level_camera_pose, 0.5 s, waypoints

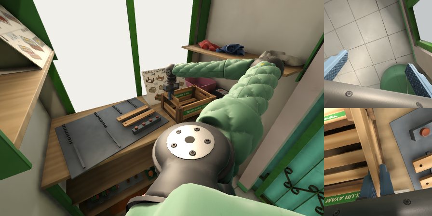R 66 507 873, 0 100 0, -87 0 -49, 8. L -530 607 -407, -11 98 -14, 7 15 99, 110. Base. Head -72 34. Camera 658, 0 56 83, 100 0 0
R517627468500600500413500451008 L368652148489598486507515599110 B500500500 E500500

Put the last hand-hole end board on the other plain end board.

R516636468500600500413500451000
